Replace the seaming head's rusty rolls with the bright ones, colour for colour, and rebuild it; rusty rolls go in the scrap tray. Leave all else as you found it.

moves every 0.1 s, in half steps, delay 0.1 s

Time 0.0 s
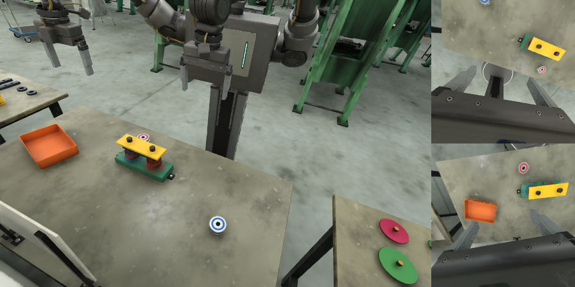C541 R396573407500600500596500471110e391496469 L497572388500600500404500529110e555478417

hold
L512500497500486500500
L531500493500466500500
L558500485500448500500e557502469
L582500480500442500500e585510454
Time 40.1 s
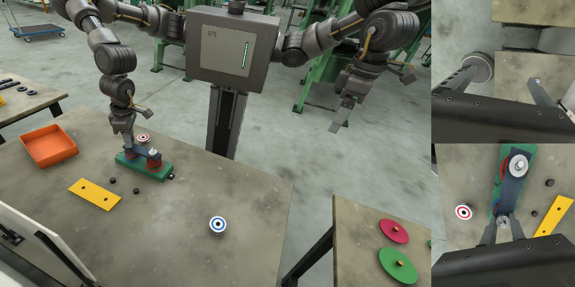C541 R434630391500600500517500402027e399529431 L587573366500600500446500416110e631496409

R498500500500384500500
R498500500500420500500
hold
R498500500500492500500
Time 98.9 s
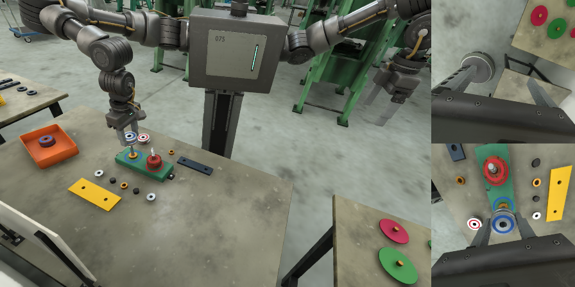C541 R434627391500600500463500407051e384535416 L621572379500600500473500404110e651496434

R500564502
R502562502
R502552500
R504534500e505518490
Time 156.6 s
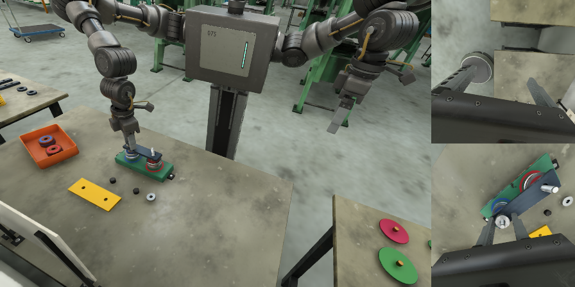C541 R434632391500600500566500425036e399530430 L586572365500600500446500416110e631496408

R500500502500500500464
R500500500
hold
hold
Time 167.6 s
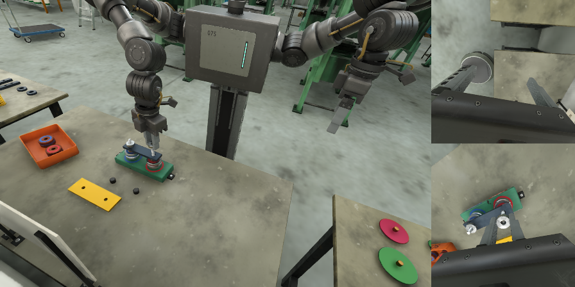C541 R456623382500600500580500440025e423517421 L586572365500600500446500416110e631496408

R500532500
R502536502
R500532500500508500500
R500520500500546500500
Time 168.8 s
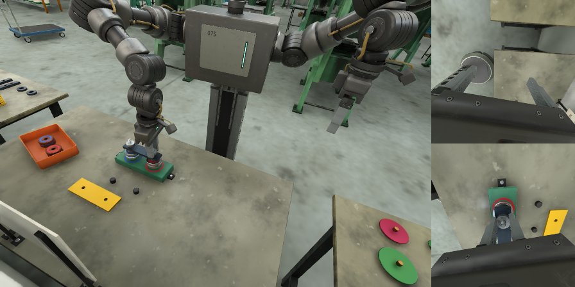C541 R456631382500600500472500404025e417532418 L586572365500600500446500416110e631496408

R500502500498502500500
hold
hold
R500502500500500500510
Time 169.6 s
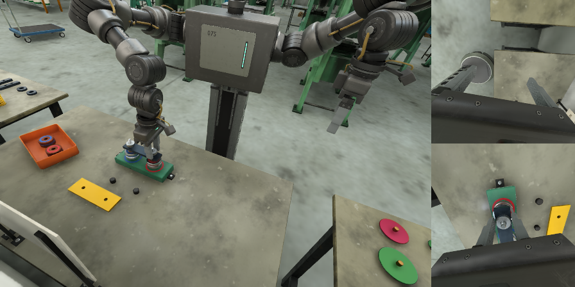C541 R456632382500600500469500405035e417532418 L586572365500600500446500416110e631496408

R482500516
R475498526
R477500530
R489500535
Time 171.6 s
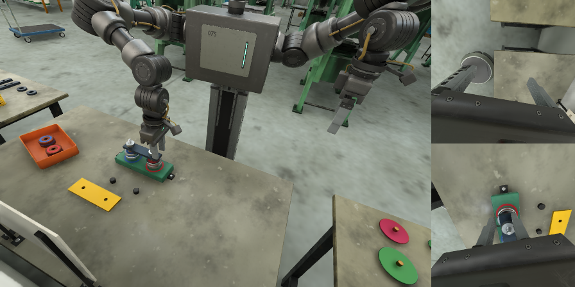C541 R460632382500600500469500405035e418533417 L586572365500600500446500416110e631496408

hold
hold
hold
hold
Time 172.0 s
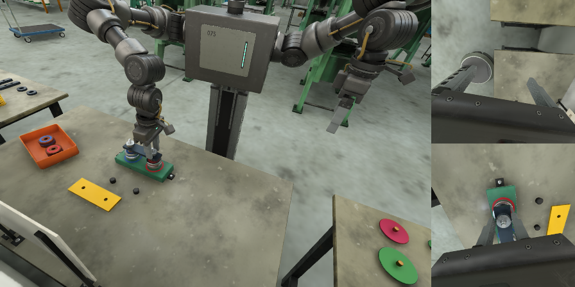C541 R456632382500600500468500405035e416532418 L586572365500600500446500416110e631496408

R487500509
R476500520
R475500528
R485500533
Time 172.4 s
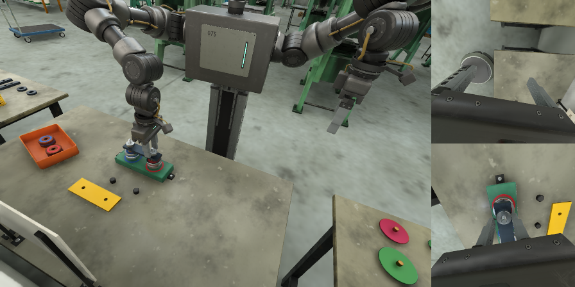C541 R453632384500600499468499405036e414532419 L586572365500600500446500416110e631496408

R498500538
R510500539
R521500532
R528500523
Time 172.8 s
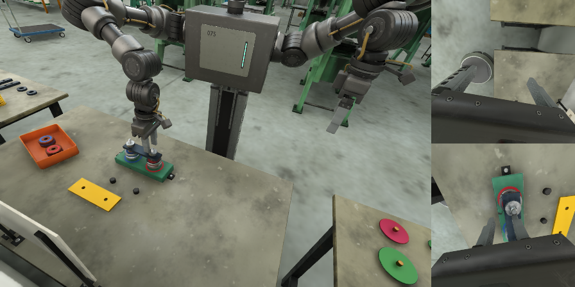C541 R452632390499600499468499405035e410531422 L586572365500600500446500416110e631496408

R535500509
R541500496
R542500486
R540500482
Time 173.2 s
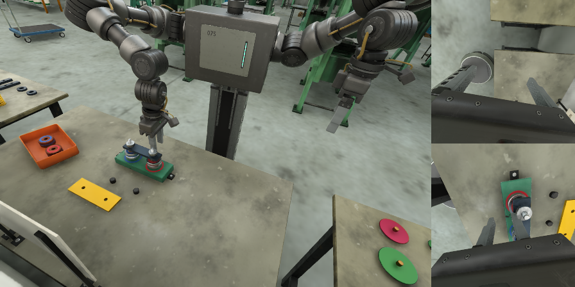C541 R458632392499600500468500405035e413531420 L586572365500600500446500416110e631496408

R528502479
R519502470
R503502464
R491502463
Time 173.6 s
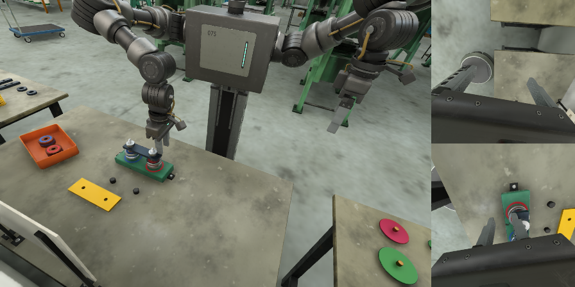C541 R463632388500600500468500405035e418532417 L586572365500600500446500416110e631496408

R481500468
R474500477
R465500493
R459500506
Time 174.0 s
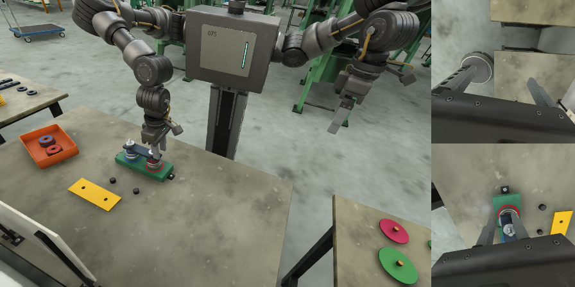C541 R461632382500600500469500405035e419533417 L586573365500600500446500416110e631496408

R458500514
R462500519
R472500523
R481500530
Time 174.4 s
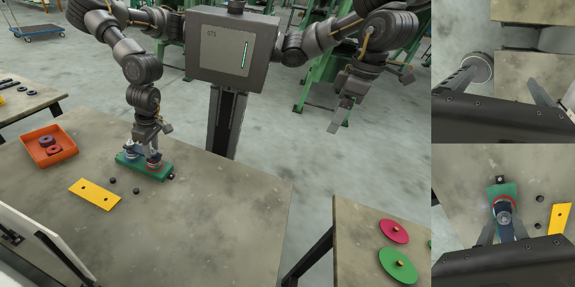C541 R453632384500600499469499405036e414532419 L586572365500600500446500416110e631496408

R487500527e485492511
R491500515
R499500490
R509500469
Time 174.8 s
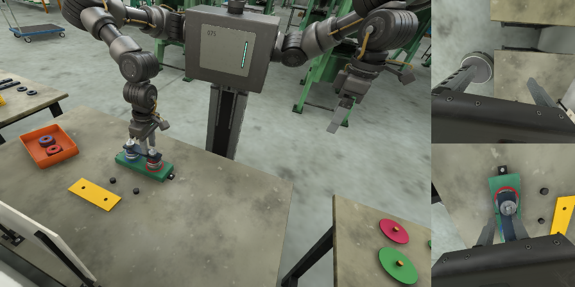C541 R451632388500600499468499405035e410531422 L586572365500600500446500416110e631496408

R525500466
R532500477500492500500
R525500490500456500500
R512498499500414500500
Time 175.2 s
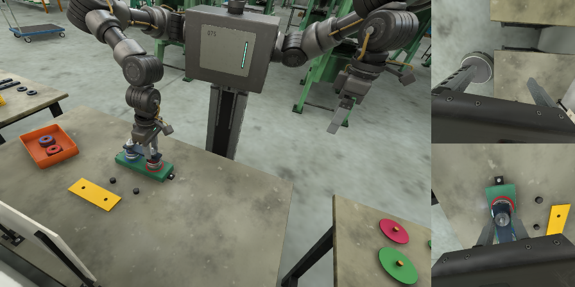C541 R455632382500600500472500404035e415532419 L586572365500600500446500416110e631496408

R502498502500386500500
R500500500500380500500e516472501
R498502500500378500500
R500498500500384500500
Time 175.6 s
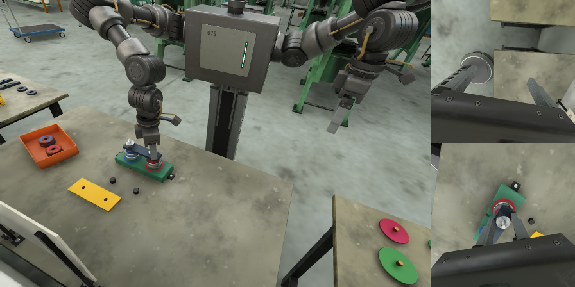C541 R456632382500600500542500409035e418529418 L586572365500600500446500416110e631496408

R500498502500422500500
hold
hold
R500500500500500500464
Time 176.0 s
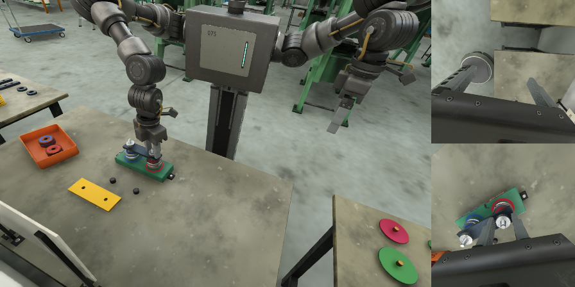C541 R456632382500600500577500437035e421526418 L586572365500600500446500416110e631496408

hold
R500500500
hold
hold
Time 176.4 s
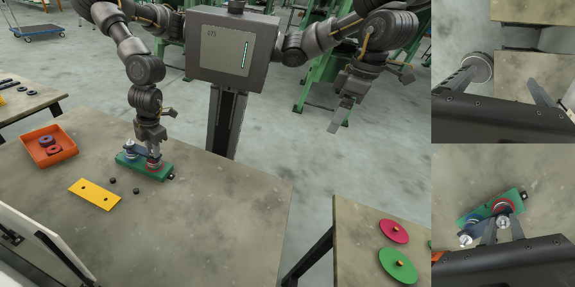C541 R456632382500600500577500437026e421526418 L586572365500600500446500416110e631496408

hold
R500500500500542500500
R500500500500584500500
R500500500500612500500
R500500500500616500500
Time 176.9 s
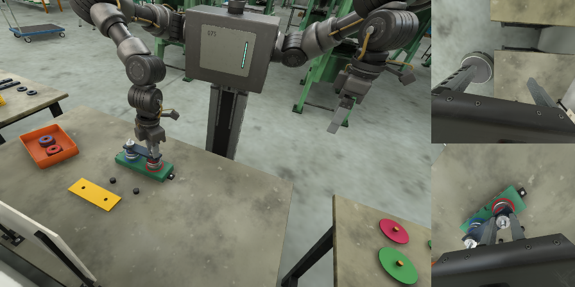C541 R456632382500600500560500420026e420527418 L586572365500600500446500416110e631496408

R500500500500616500500e486518501
R500500500500616500500
R500500500500616500500
R500500500500616500500
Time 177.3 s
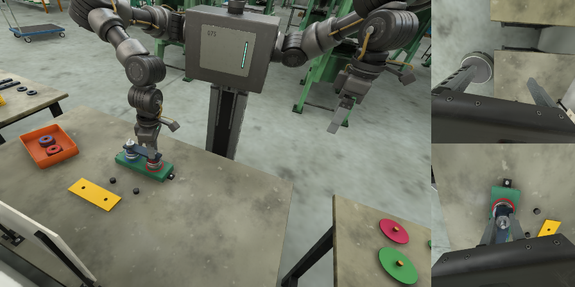C541 R456632382500600500488500401026e417531418 L586572365500600500446500416110e631496408

R500500502500614500500
R500500502500614500500
R500500502500616500500e490516501
R500500502500616500500
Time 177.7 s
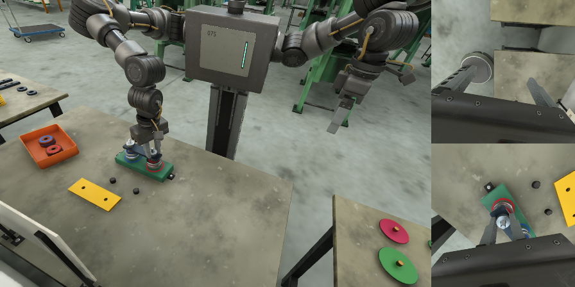C541 R456632382500600500423500436026e415536418 L586572365500600500446500416110e631496408

R500500502500614500500
R500500502500616500500e494518499
R500500502500616500500e496502502
R500500502500616500500
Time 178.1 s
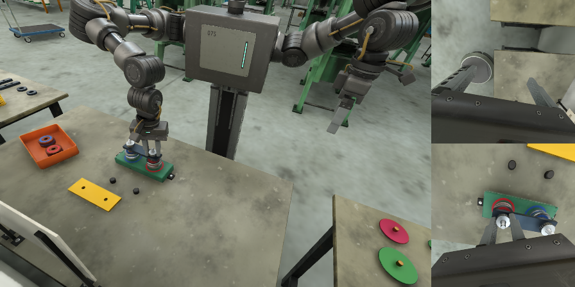C541 R456632382500600500400500497026e413539418 L586572365500600500446500416110e631496408

R502500502500616500500e500500500
R502500502500612500500e500498500
R502500502500578500500
R502500502500542500500
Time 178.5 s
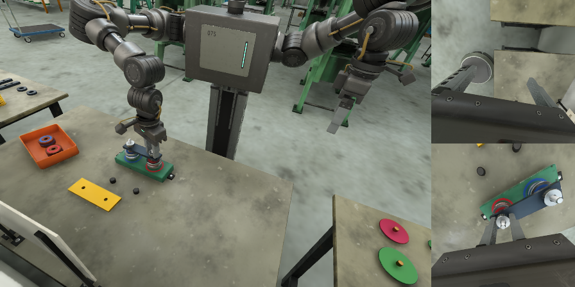C541 R456632382500600500428500570026e413539418 L586572365500600500446500416110e631496408

hold
hold
hold
R500500500500508498516
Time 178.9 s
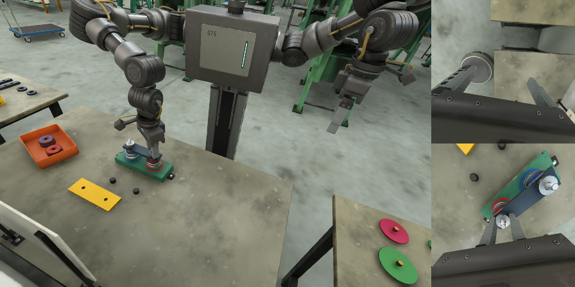C541 R456632382499600500440500580027e413539418 L586572365500600500446500416110e631496408

hold
hold
hold
R500492500
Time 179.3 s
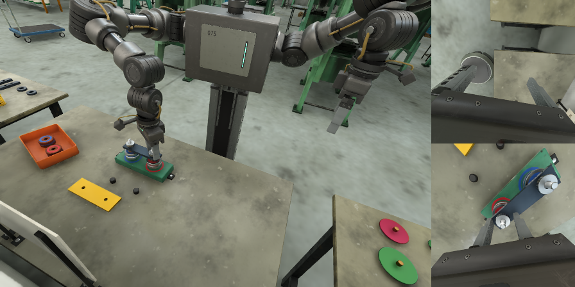C541 R456632382500600500442500581043e413539418 L586572365500600500446500416110e631496408

R500480500e504480502
R500464500
R500452500
R492452495500508500533
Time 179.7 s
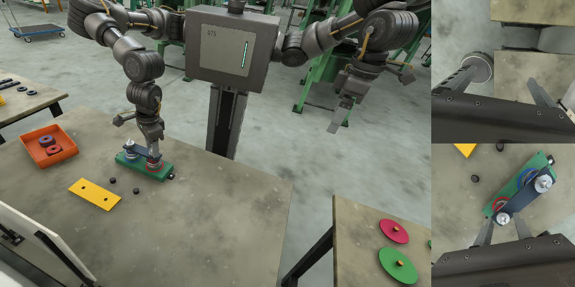C541 R456628382500600500442500582043e413536419 L586572365500600500446500416110e631496408

R477466484500524500500e497474510
R455488470500540500500e497480508
R434508454500550500500e494500503
R421522442500556500500e492518499
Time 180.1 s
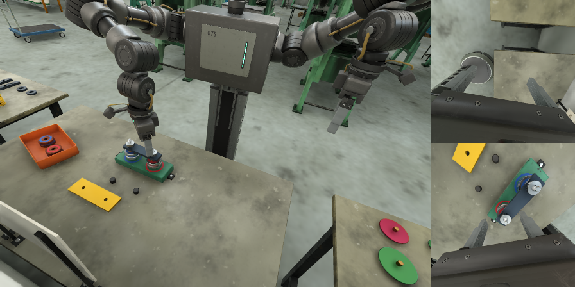C541 R450623378500600500458500591075e412531421 L586572365500600500446500416110e631496408

R415534438500558500500
R413540438500558500500
R413546438500560500500
R417550440500560500500
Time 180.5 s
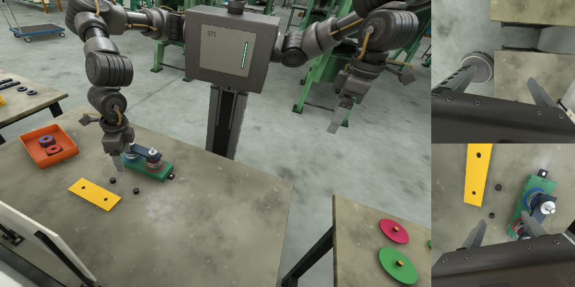C541 R434629366501600500495500600076e411536420 L586572365500600500446500416110e631496408

R419554440498560502500
R427556445498552502500
R436556452500542502500
R451552463500528500500
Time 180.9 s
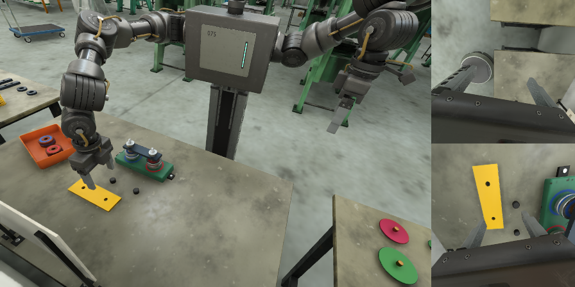C541 R419639356500600500531500595076e416548415 L586572365500600500446500416110e631496408

R470544477
R485530489
R494516495
hold
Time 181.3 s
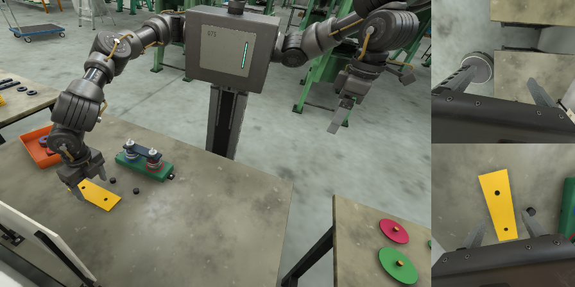C541 R413646352501600500540500592076e425559411 L586572365500600500446500416110e631496408

hold
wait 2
R496518502500502500500
R494536501500504500500
R496542502
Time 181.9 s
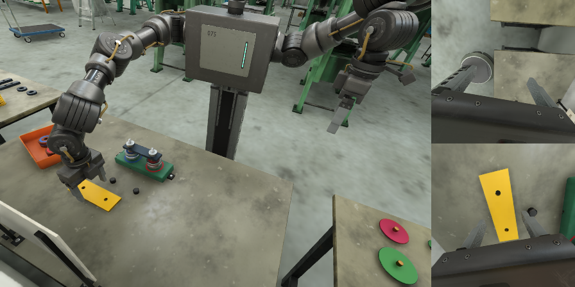C541 R413647351500600500540500592076e426560411 L586572365500600500446500416110e631496408

R498530500
R502516500
hold
R500500500
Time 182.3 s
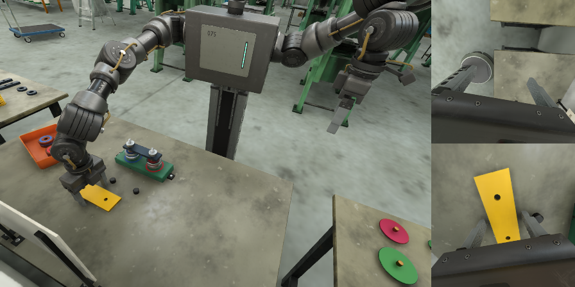C541 R413653352500600500541500591076e428566411 L586572365500600500446500416110e631496408

R500500500500500500460
R500500500500500500460
R500502500500500500460
hold
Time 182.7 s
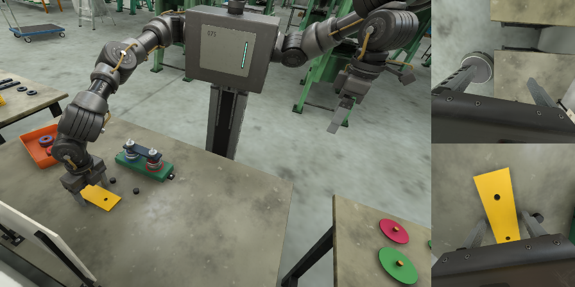C541 R413654352500600500541500591069e428566411 L586572365500600500446500416110e631496408

R500500500500500500460
R500500502500500500490
R500500502500500500490
R500500502500500500490
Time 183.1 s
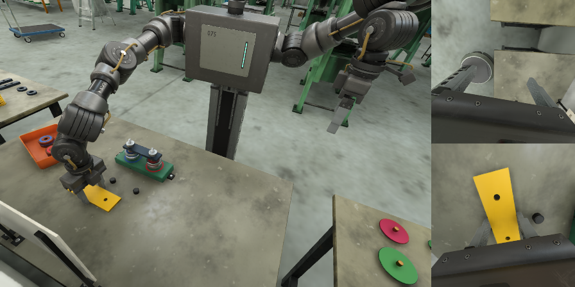C541 R413654351500600500541500591055e428566411 L586572365500600500446500416110e631496408

hold
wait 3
R500478500
R502456502
R511430513
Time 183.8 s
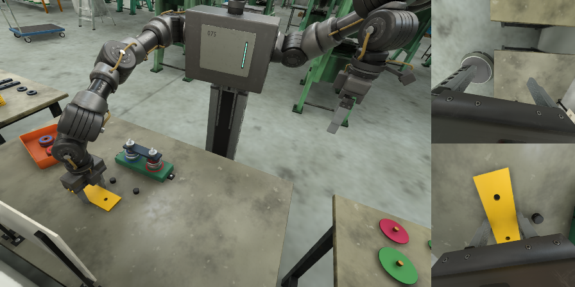C541 R413653352500600500541500591055e427565411 L586572365500600500446500416110e631496408

R527422533
R543418550
R558422566500498500500e424422543
R567428575e442418541
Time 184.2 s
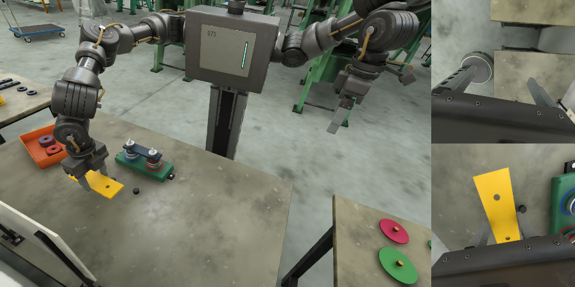C541 R416641355500600499541501591055e415552416 L586572365500600500446500416110e631496408

R573436581e458422536
R574446585e471438531
R574452585502498498500e483438527
R571462583e490450521
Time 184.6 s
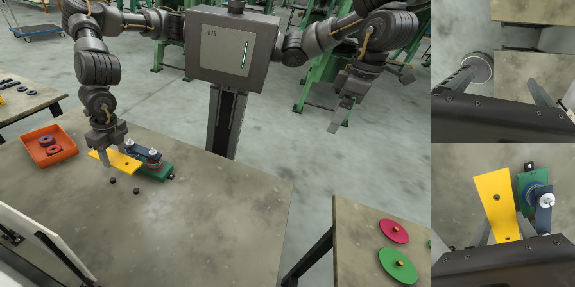C541 R430627371499600499540501591055e405538423 L586572365500600500446500416110e631496408

R563474574
R549492557
R535504537
R516510520
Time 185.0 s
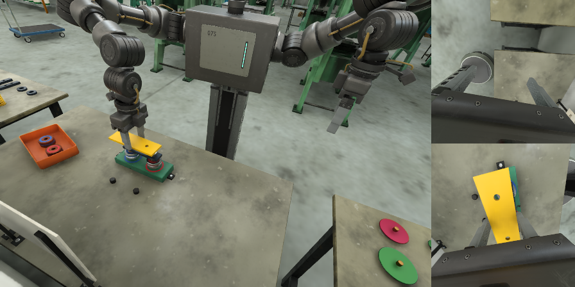C541 R442622384500600499540501592055e403531426 L586572365500600500446500416110e631496408

R507506509502500500500
hold
hold
hold
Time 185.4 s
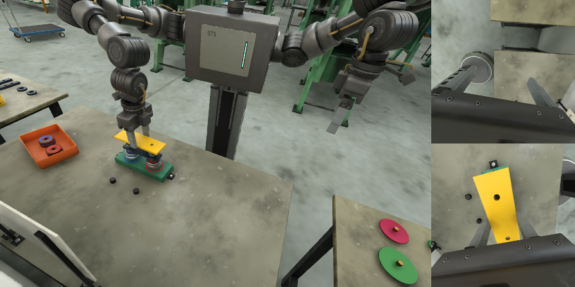C541 R445623387500600500540500592055e404532426 L586572365500600500446500416110e631496408

R500506500
R498514498
R500522500
R500522500
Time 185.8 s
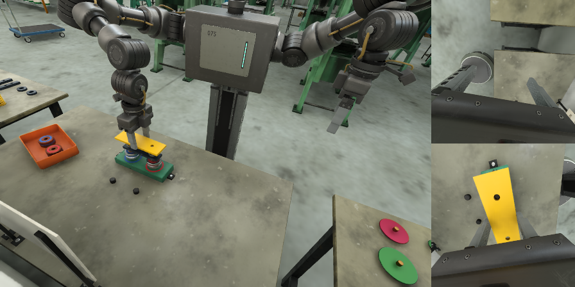C541 R445625387500600500540500592055e404532426 L586572365500600500446500416110e631496408

R500522502
R500520500
R500512500
R500506500
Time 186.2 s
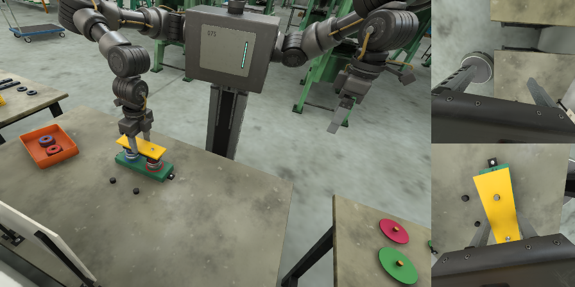C541 R445629387500600500540500592055e404535425 L586572365500600500446500416110e631496408

hold
hold
R500500502500500500517
hold
hold
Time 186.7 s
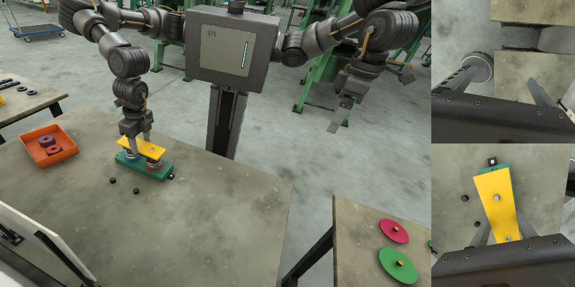C541 R445629387500600500540500592055e403536425 L586572365500600500446500416110e631496408

R500500500
hold
hold
R500492500
R500476500
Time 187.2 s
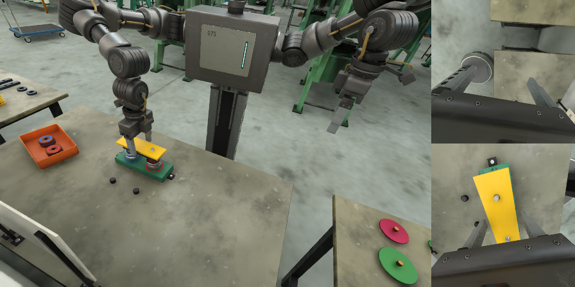C541 R445629387500600500540500592072e403536425 L586572365500600500446500416110e631496408

R492464495500500500467
R481460484
R463468466
R443484444e504488500
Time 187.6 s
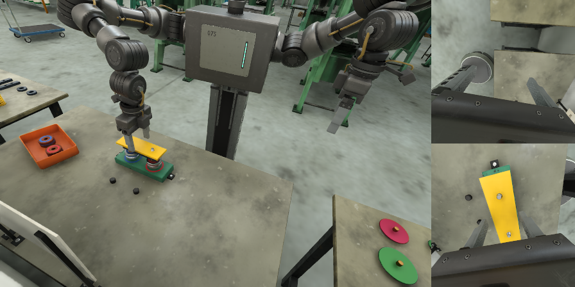C541 R443624386500600500540500592060e403533426 L586572365500600500446500416110e631496408

R430508433e509504493
R426532429e514522483
R434556438
R443572446
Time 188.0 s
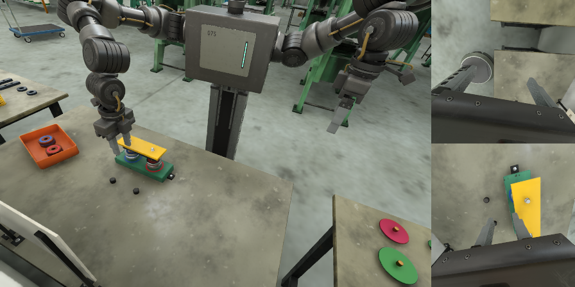C541 R431624374500600500540500592039e404533425 L586572365500600500446500416110e631496408

R461582464
R476582478
R491568489
R498548498
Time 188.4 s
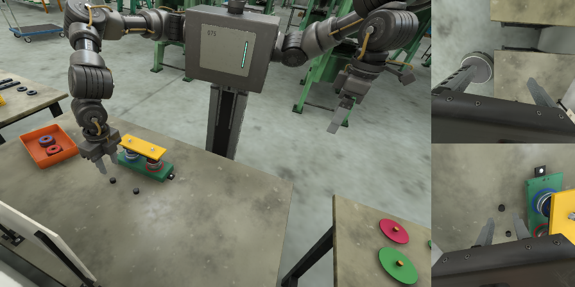C541 R423638366500600500540500592039e407544421 L586572365500600500446500416110e631496408

R500526500
hold
hold
R500500500
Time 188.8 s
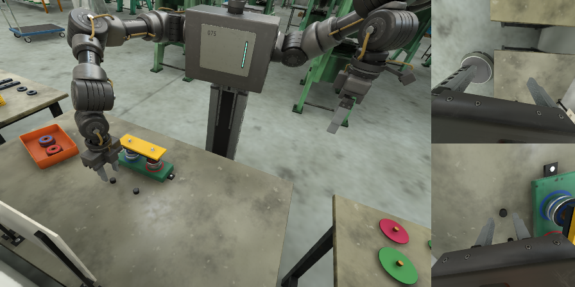C541 R422645366500600500540500592039e408548420 L586572365500600500446500416110e631496408

hold
R500504500
R500522502
R500542502
R498546502
R498538500
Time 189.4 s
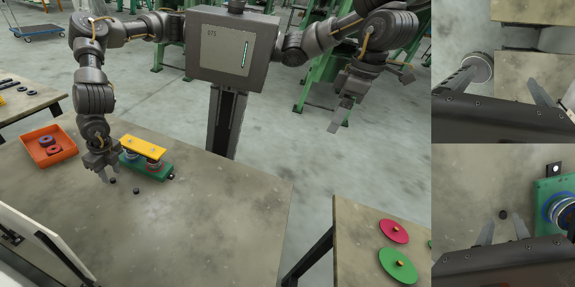C541 R422647366500600500540500592039e408551419 L586572365500600500446500416110e631496408

R500520500
hold
hold
R500498500500500500461
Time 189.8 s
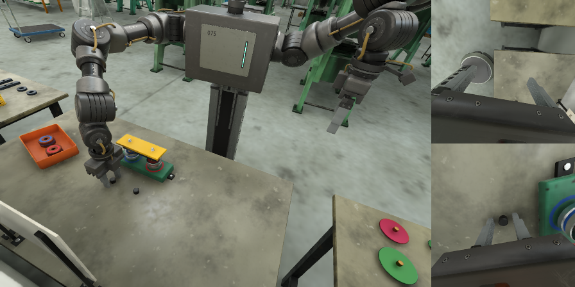C541 R422654366500600500540500592039e409555419 L586572365500600500446500416110e631496408

hold
hold
R500500500
hold
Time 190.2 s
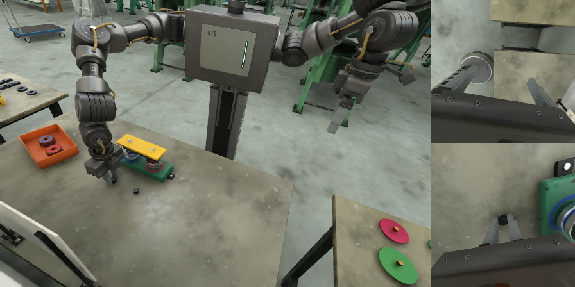C541 R422654366500600500540500592018e409555419 L586572365500600500446500416110e631496408

hold
R500486500
R500470502e494472503
R503440508e487450511
R508418519
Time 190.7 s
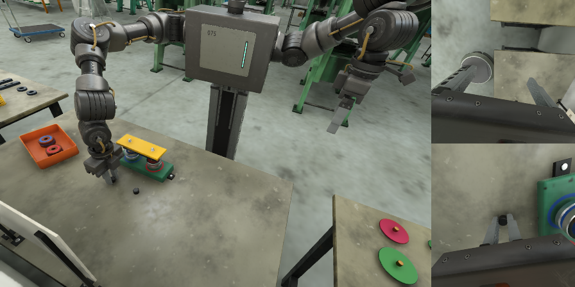C541 R422651366500600500540500592018e408553419 L586572365500600500446500416110e631496408

R517402536
R521402552
R528408569
R533420577
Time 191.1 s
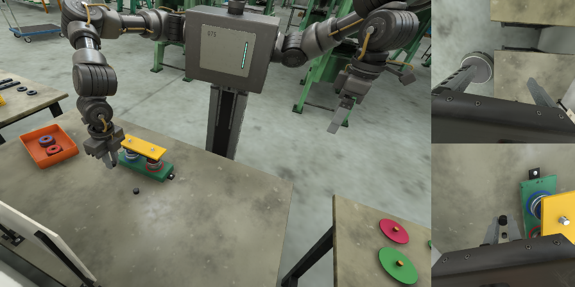C541 R425635372500600499540501592018e403540424 L586572365500600500446500416110e631496408

R535438582e468450539
R533458577
R525486559
R518508540
